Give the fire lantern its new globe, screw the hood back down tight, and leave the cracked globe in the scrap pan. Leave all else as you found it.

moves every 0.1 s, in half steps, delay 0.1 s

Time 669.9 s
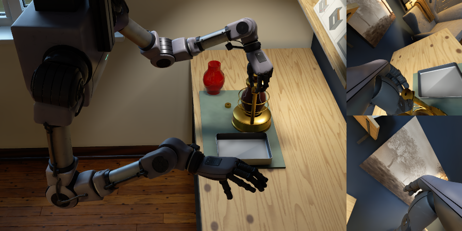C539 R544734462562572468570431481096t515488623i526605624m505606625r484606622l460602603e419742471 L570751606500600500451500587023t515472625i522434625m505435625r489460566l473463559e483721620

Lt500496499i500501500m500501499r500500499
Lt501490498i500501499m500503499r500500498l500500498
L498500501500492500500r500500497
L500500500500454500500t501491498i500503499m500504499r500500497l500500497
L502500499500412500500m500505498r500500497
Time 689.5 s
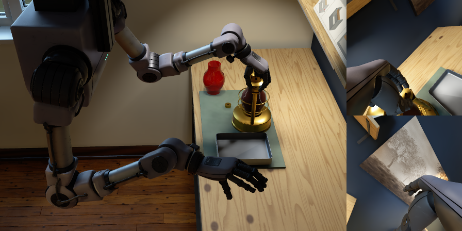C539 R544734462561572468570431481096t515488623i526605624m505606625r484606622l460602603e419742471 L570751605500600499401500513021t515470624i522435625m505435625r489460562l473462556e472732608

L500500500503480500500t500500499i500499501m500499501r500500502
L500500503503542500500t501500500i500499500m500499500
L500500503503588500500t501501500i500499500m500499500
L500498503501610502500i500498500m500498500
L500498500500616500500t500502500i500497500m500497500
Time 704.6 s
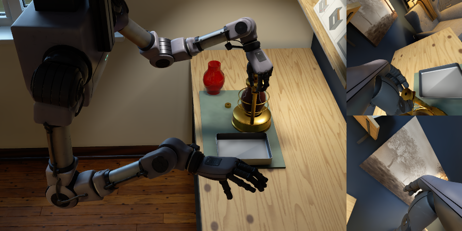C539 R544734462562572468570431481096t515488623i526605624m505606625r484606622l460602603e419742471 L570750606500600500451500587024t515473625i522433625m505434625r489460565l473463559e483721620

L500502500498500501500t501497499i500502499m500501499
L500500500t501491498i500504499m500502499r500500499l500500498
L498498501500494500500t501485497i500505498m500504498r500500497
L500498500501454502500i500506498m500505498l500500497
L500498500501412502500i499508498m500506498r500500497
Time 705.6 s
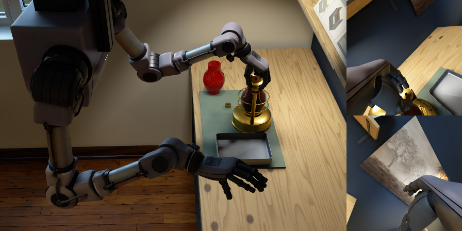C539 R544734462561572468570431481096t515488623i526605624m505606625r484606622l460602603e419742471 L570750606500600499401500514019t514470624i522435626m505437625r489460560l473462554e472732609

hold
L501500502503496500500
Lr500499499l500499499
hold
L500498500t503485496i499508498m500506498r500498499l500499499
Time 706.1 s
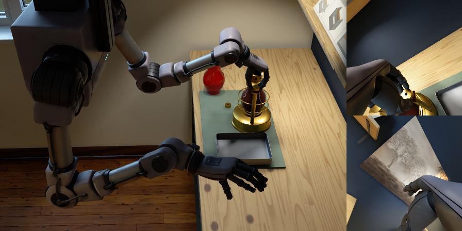C539 R544734462562572468570431481096t515488623i526605624m505606625r484606622l460602603e419742471 L570750606500600500402500482019t515471624i522435626m505437625r488458557l473461552e472735598

L500484500t503483495i499509497m500507497l500499499
L498468501
L492456509i499510497
L483452518501502502500
L468438531500506503500
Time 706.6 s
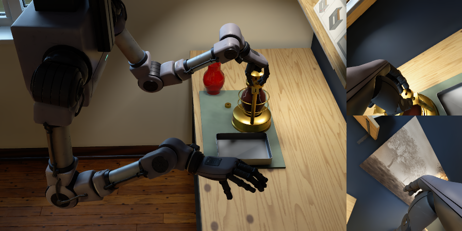C539 R544734462562572468570431481096t515488623i526605624m505606625r484606622l460602603e419742471 L570744606500600500402500482019t515470624i522435625m505437625r488457556l472460551e474734600

L456430548500508503500
L447446572500506503500
L447476587498506504500
L456518592496504505500
L471554591
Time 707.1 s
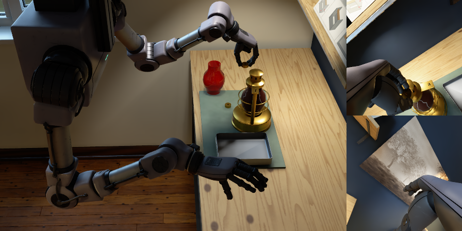C539 R544734462562572468570431481096t515488623i526605624m505606625r484606622l460602603e419742471 L559732620499600500401499487019t515470624i522435625m505437625r488457556l472460551e467725628

L485582581497498502500
L494592572497496500500
L502600566499494498500t501483494
L505602561500494497500
L507604557500494497500
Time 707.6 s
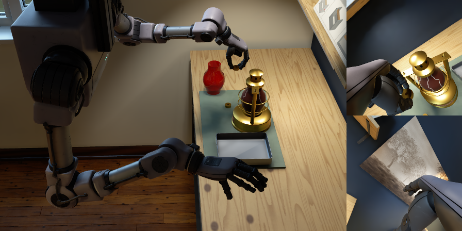C539 R544734462562572468570431481096t515488623i526605624m505606625r484606622l460602603e419742471 L555751640497600498401496486019t515470624i522435625m505437625r488457556l472460551e452715647

L509610556500494497500
L513610550502494496500
L515610546502494496500
L517606542503494498500
L517602540503494498500
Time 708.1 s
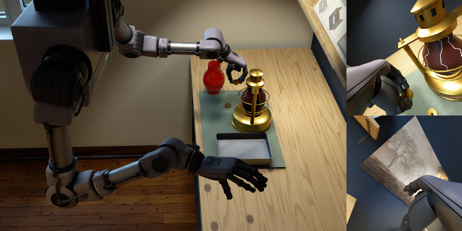C539 R544734462561572468570431481096t515488623i526605624m505606625r484606622l460602603e419742471 L558778654499600498402498482019t514470624i522435625m505437625r488457556l472460551e455723637

L515590531
L508574521503496498500
L504558512
L501550504t502487497i499507498m500505498
L502530499t501496499i500503499m500502499
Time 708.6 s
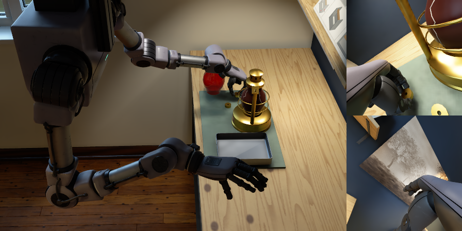C539 R544734462562572468570431481096t515488623i526605624m505606625r484606622l460602603e419742471 L561799661500600499402500478019t514470624i522435625m505437625r488457556l472460551e466726628

Lt500501500i500499500m500499500
hold
Li500499500m500499500
Lt500501500i500499500m500499500
Lt500503500i500497500m500497500
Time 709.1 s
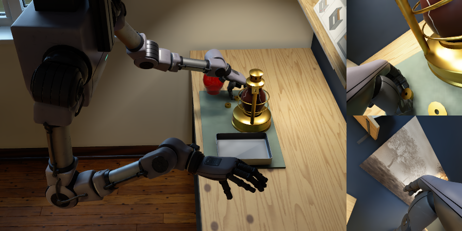C539 R544734462562572468570431481096t515488623i526605624m505606625r484606622l460602603e419742471 L561802661500600500402500478023t515472624i522433625m505435625r488457556l472460551e468726626

Lt500507500i501494500m500492500r500501503l500501502
Lm500494500r500503506l501502505
Lt500503500r500503507l501502506
Lm500499500r500502506l500501505
Lr500500504l500500503
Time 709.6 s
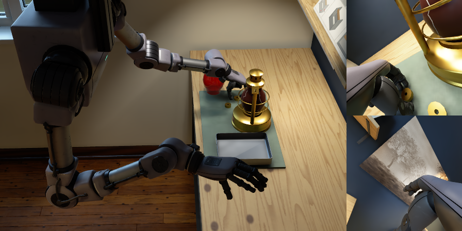C539 R544734462562572468570431481096t515488623i526605624m505606625r484606622l460602603e419742471 L561802661500600500402500478036t514479624i523427625m505428625r489460561l473462556e468726626

Ll500500502
hold
Lr500500501
L500496500
L500478500
L499452498499498498500t501502500i500499500m500498500
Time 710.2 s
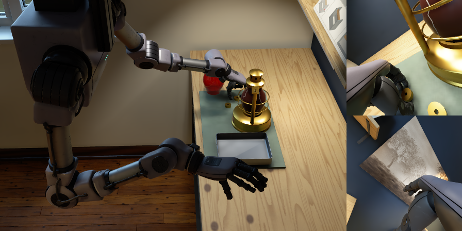C539 R544734462562572468570431481096t515488623i526605624m505606625r484606622l460602603e419742471 L561802661500600500402500478036t514479624i523427625m505428625r489460566l473462559e468726626

L493426490494488495500t501506500i500495500m500495500
L486408481488480491500t500509500i501492500m500492500
L483402470485474486500t500508500i501492500m500492500
L485402466484470485500
L488408464481470484500i500498500
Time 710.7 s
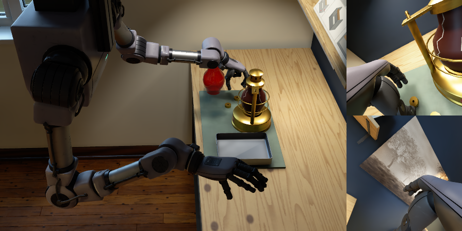C539 R544734462562572468570431481096t515488623i526605624m505606625r484606622l460602603e419742471 L559783657507600494406504466052t515487624i524419626m505420625r489460566l473462559e454725635

L491410462481468484500
L493416463481468484500
L495426464482468486500
L497430462482468486500
L500436463484470485500
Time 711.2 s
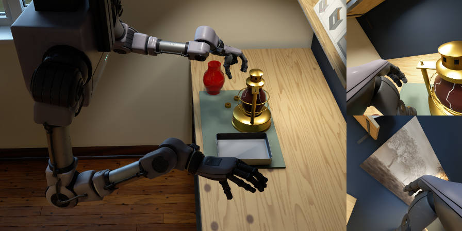C539 R544734462562572468570431481096t515488623i526605624m505606625r484606622l460602603e419742471 L557760647524596483421509439056t515489624i524418626m505418625r489460566l473462559e444720643

L501442462482468483500
L505450459482468483500
L507456460484468485500
L509460458482470486500
L512466459481470484500
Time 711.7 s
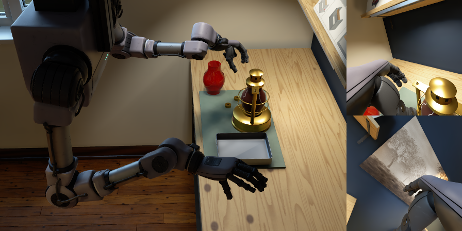C539 R544734462562572468570431481096t515488623i526605624m505606625r484606622l460602603e419742471 L559746637543588479443509418056t515489624i524418626m505418625r489460566l473462559e444724637

L515474459484468485500
L518482457484468485500
L519488458485472486500
L512494476491482492500
L506498491
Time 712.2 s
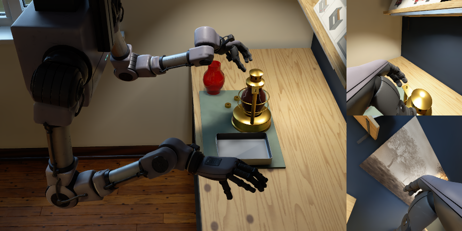C539 R544734462562572467570431481096t515488623i526605624m505606625r484606622l460602603e419742471 L563739627560578480468501405056t515489624i524418626m505418625r489460566l473462559e451735616

hold
L500500500
L502502499
L510512497
L520526493
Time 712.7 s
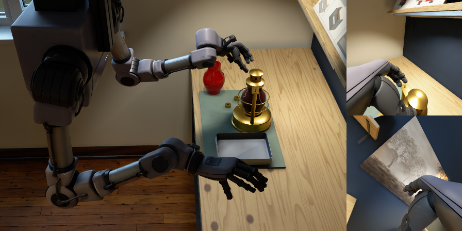C539 R544734462562572468570431481096t515488623i526605624m505606625r484606622l460602603e419742471 L564738625561577482471500404056t515489624i524418626m505418625r489460566l473462559e452737613

L526534491
L528538491
L528536491
L524532492
L514520495
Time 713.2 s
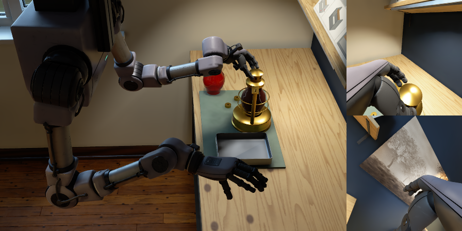C539 R544734462562572468570431481096t515488623i526605624m505606625r484606622l460602603e419742471 L570747623561577481471500404056t515489624i524418626m505418625r489460566l473462559e456738606

hold
L500500500
Lt500498500i500502500m500502500
Lt500494500i500505500m500505500
Lt500491500i499508500m500508500
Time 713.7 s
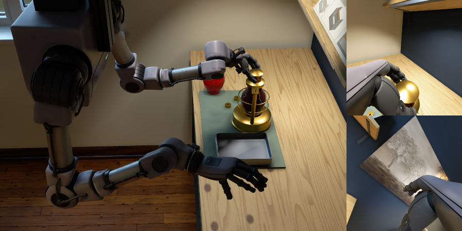C539 R544734462562572468570431481096t515488623i526605624m505606625r484606622l460602603e419742471 L572749623561577482471500404055t515488624i524418626m505418625r489460566l473462559e457738604

Lt500489500i499510500m500510500
Lt500489500i499510500m500510500
Lt500498500i500502500m500501500
L500502500t501489498i500504499m500504498r500500498l500500499
Lt502480496i499508498m500507497r500500497l500500497
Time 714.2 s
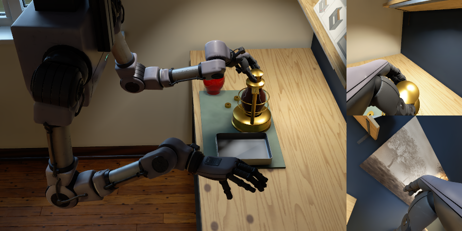C539 R544734462562572468570431481096t515488623i526605624m505606625r484606622l460602603e419742471 L572749623561577481471500404042t515482625i523426626m505425626r489460566l473462559e457738604

Lt502478495i499510498m500509497r500500497
L500500500500498500500t502477494i499512497m500512497r500500497l500500498
Lr500500497l500500498
Lr500500497l500500498
L500500500500502500500r500499497l500500498
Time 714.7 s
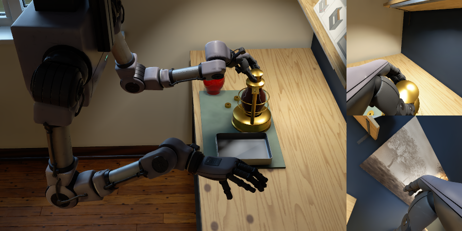C539 R544734462562572468570431481096t515488623i526605624m505606625r484606622l460602603e419742471 L572749623562577482472500404039t515481624i523427625m505426625r489460561l473462555e457738604

hold
Lr500499497l500499498
L500500500
hold
L500498500r500499499l500499499
L500482500
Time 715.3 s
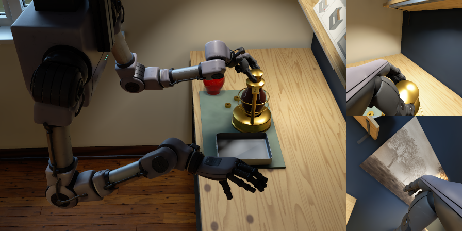C539 R544734462562572468570431481096t515488623i526605624m505606625r484606622l460602603e419742471 L572749623561577481471500404039t515481624i523427625m505426625r488458556l473461552e457738604

L500464500
L496452501
L484454502
L456466505
L428482507
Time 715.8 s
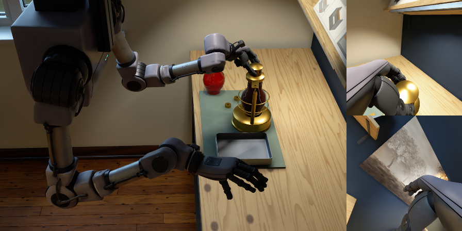C539 R544734462562572468570431481096t515488623i526605624m505606625r484606622l460602603e419742471 L571741623561577481471500404039t515481624i523427625m505426625r488457556l472461552e458737606

L406512508
L403540507
L415568506
L429586505
L444600505
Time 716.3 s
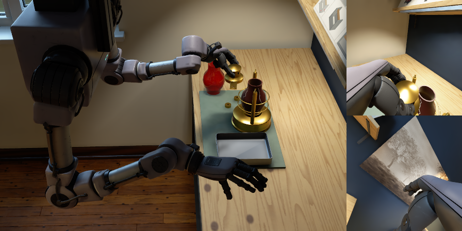C539 R544734462561572468570431481096t515488623i526605624m505606625r484606622l460602603e419742471 L549746624561577482471500404039t515481624i523427625m505426625r488457556l472461552e435736616

L454604505
L462610503
L467612502
L476604501
L481598502
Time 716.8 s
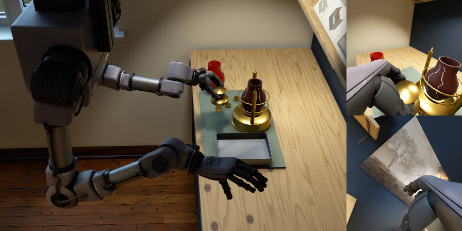C539 R544734462561572468570431481096t515488623i526605624m505606625r484606622l460602603e419742471 L538774625561577481471500404039t515481624i523427625m505426625r488457556l472461552e419735612

L486584501
L490564500
L496550501
L498544501t502483497i499508499m500509498l500499499
L500528500t501494499i500503499m500503499
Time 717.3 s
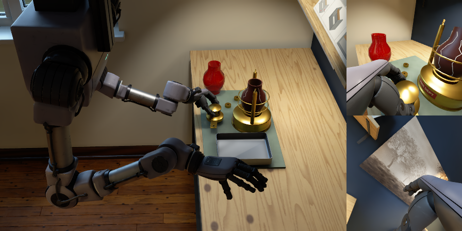C539 R544734462561572468570431481096t515488623i526605624m505606625r484606622l460602603e419742471 L534794625561577481471500404039t515481624i523427625m505426625r488457556l472461552e419737607

Lt500501500i500499500m500499500l500501500
Ll500501501
Li500499500m500499500
Lt500501500m500499500
Lt500503500i500497500m500497500
Lt500506500i501494500m500494500r500501503l500501502
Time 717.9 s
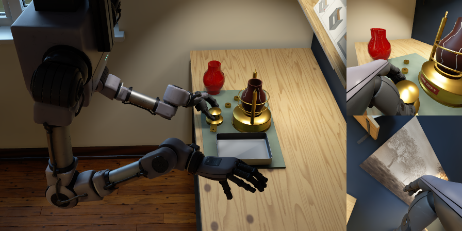C539 R544734462562572468570431481096t515488623i526605624m505606625r484606622l460602603e419742471 L534798625561577481471500404044t515484624i523425625m505424625r488457556l472461552e420737606

Lt500507500i501492500m500492500r500502506l500501504
Lr500503506l500501505
Lr500501506l500501505
Lr500500504
Li500499500r500500503
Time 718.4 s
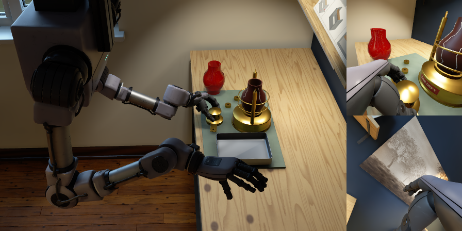C539 R544734462562572468570431481096t515488623i526605624m505606625r484606622l460602603e419742471 L534798625561577481471500404060t515491624i524417625m505416625r489460564l473462558e420737606

Ll500500501
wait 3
L498498501t500502500i500498500m500498500
L488484504
L479466508
L481444512502498499500
L497430512502496499500
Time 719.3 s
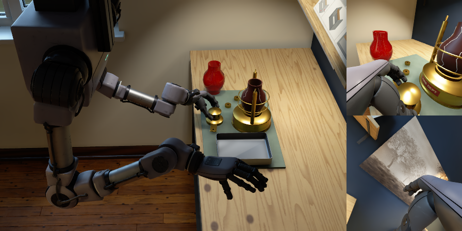C539 R544734462562572468570431481096t515488623i526605624m505606625r484606622l460602603e419742471 L532794626561577481471500404064t515493624i524414625m505414625r489460566l473462559e417736608

L529424509503494498500
L556424505503494498500
L573424501502492496500
L573424498502492499500
L569428496500494500500
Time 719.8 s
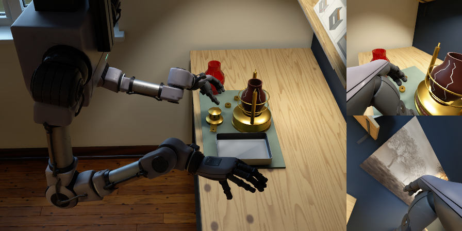C539 R544734462562572468570431481096t515488623i526605624m505606625r484606622l460602603e419742471 L540775628564576486476503403064t515493624i524414625m505414625r489460566l473462559e422736611

L570426493500496500500
L570426490498496501500
L565430487
L554444485497500502500
L540456487
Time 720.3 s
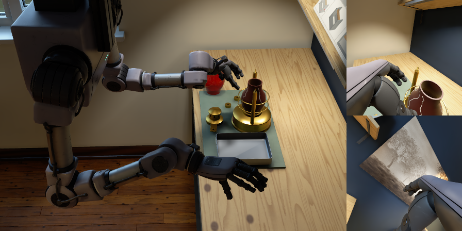C539 R544734462562572468570431481096t515488623i526605624m505606625r484606622l460602603e419742471 L558756626564576488480501402064t515493624i524414625m505414625r489460566l473462559e442739607

L521476494
L508492497
hold
hold
L509514498
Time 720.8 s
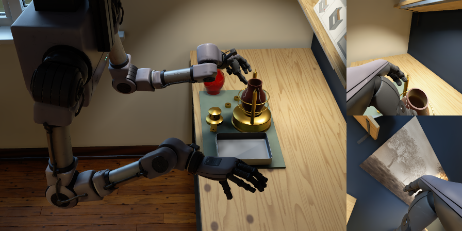C539 R544734462562572468570431481096t515488623i526605624m505606625r484606622l460602603e419742471 L563751625563576487479500402064t515493624i524414625m505414625r489460566l473462559e450739605

L519526496
L527534493
L530536493
L530536493
L525532494
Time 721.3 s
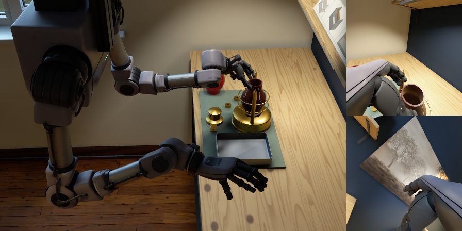C539 R544734462562572468570431481096t515488623i526605624m505606625r484606622l460602603e419742471 L568757623563576487479500402064t515493624i524414625m505414625r489460566l473462559e453740601

L515518496
L504508499
hold
Lt500498500i500502500m500502500
Lt500495500i499505500m500505500
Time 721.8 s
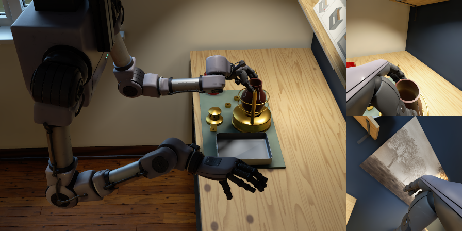C539 R544734462562572468570431481096t515488623i526605624m505606625r484606622l460602603e419742471 L572761623563576487479500402064t515493624i524414625m505414625r489460566l473462559e456740599

Lt500492500i499509500m500508500
Lt500490500i499510500m500510500
Lt500490500i500505500m500507500
Lt501497500i500501500m500501500
Lt501490499i500504500m500503499r500499498l500500498
Lt502484498i499507499m500507498r500500497
Lt501483498i499508499m500508498r500500497l500500497
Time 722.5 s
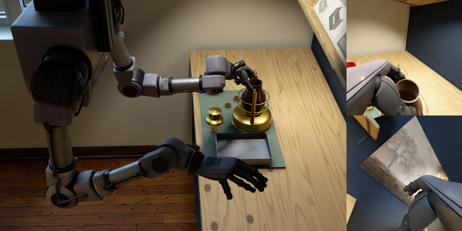C539 R544734462562572468570431481096t515488623i526605624m505606625r484606622l460602603e419742471 L572761623563576487479500402050t515486625i523422626m505421626r489460565l473462558e456740599

Lt501481497i499510499m500510498r500500497
L500500500498498501500r500500497l500500498
Lr500500497l500500498
L500500500500502500500i499510498r500499497l500500498
hold
